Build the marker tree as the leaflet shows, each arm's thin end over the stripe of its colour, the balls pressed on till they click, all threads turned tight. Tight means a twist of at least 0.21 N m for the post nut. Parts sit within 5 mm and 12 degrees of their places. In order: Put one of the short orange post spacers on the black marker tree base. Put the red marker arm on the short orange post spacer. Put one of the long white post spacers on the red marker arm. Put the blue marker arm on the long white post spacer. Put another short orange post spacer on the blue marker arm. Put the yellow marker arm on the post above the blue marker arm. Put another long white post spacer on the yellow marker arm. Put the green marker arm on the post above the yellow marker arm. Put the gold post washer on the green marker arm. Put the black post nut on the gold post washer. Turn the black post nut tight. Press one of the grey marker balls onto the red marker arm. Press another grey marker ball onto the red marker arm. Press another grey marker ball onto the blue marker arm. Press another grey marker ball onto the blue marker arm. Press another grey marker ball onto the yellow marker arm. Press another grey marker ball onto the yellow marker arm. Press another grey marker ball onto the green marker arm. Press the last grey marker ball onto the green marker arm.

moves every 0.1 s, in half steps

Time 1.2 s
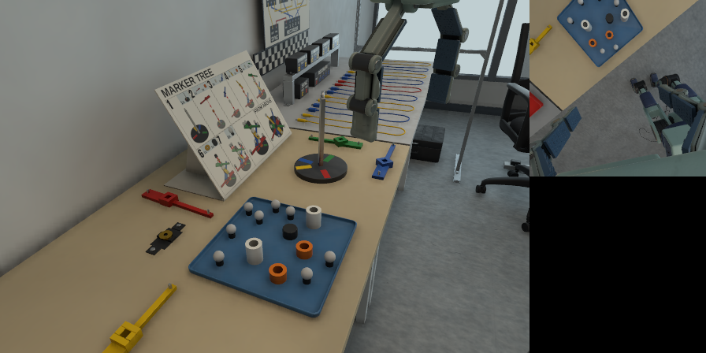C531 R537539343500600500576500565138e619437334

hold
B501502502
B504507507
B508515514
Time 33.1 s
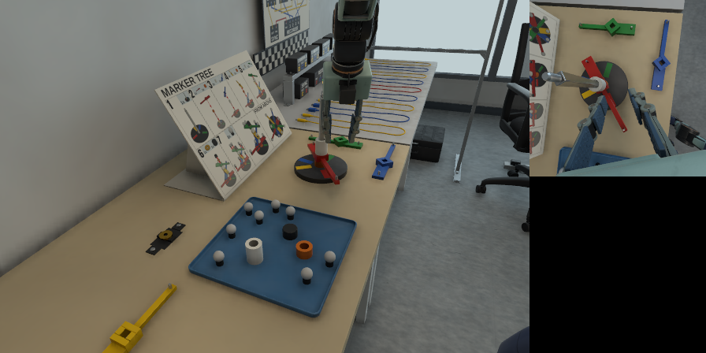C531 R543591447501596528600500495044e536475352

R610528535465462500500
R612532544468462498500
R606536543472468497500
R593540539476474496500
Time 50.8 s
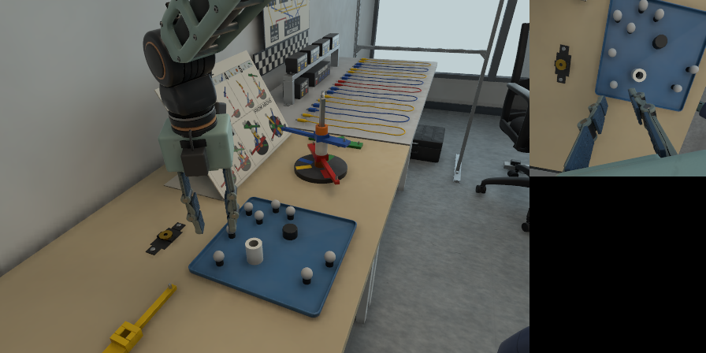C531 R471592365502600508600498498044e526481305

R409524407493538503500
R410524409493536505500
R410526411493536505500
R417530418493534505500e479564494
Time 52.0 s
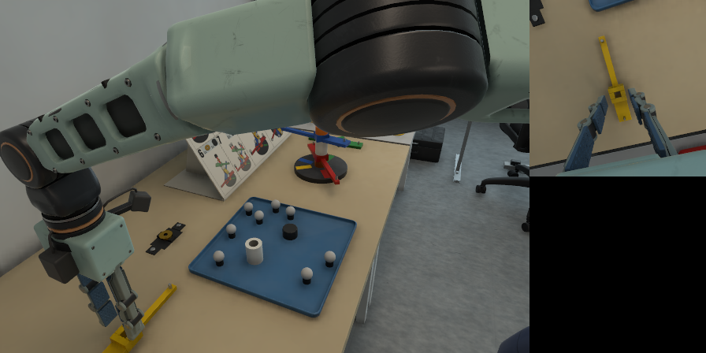C531 R440609333501600500589499455044e516510302

hold
hold
R500500500
R500504500
R500512500
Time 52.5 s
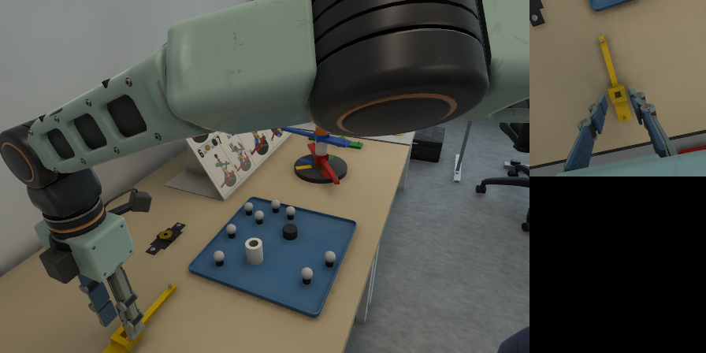C531 R440609333500600500589500455044e516510302

R500522500
R500532500
R500532500
R500522500
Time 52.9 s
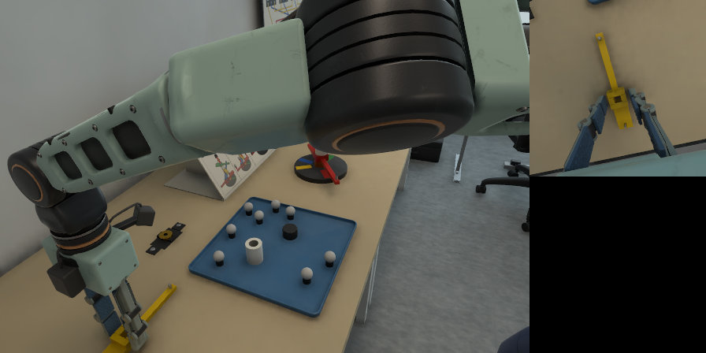C531 R440616333501600500589499455044e516514303

R500510500
R500504500
hold
R500502500500500500477
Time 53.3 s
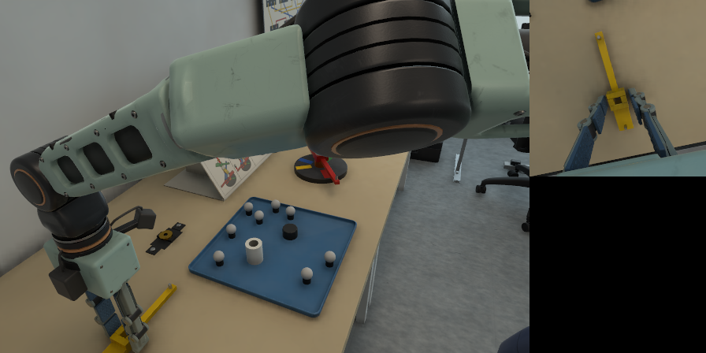C531 R440616333500600500589500455044e515515303

hold
hold
hold
hold
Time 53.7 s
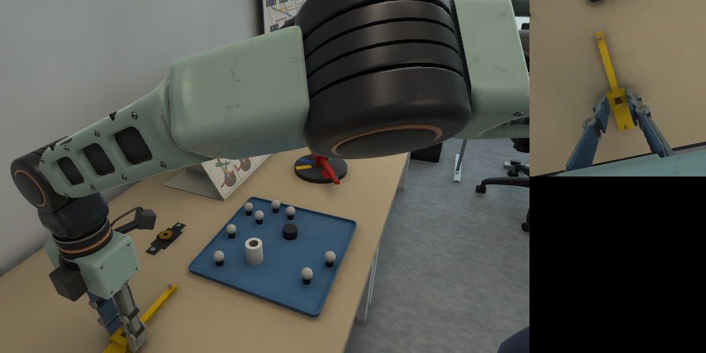C531 R440617333500600500589499455032e515515303

hold
hold
hold
R500488500
R503472505500498500500
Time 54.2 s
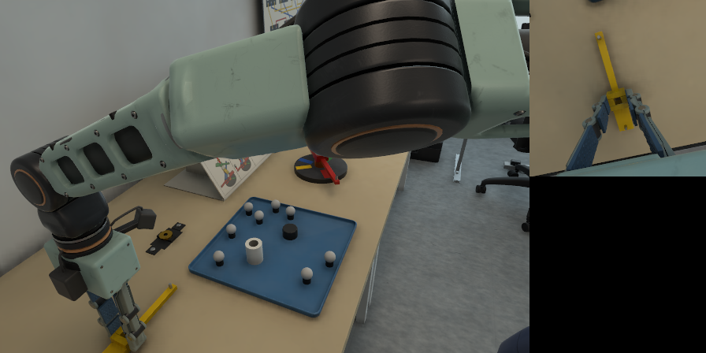C531 R440616333500600500589499455032e515514303

R515452521500490500500
R530442540498480500500
R546436563498468500500e513436506
R561438584500460498500e518430515
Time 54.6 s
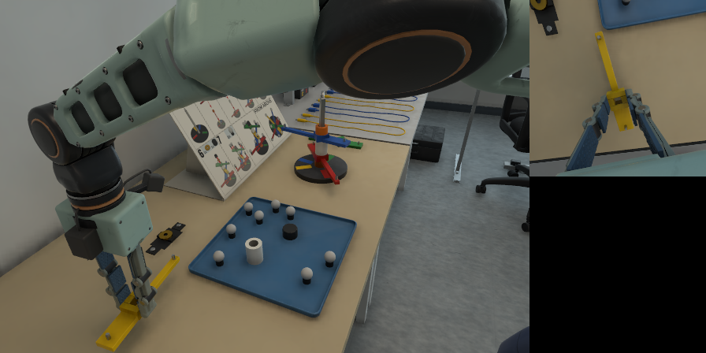C531 R446604342500600499595500469032e518502303

R571440596500454498500e519428530
R572444600500452498500
R572448598500450498500
R572448598502450498500
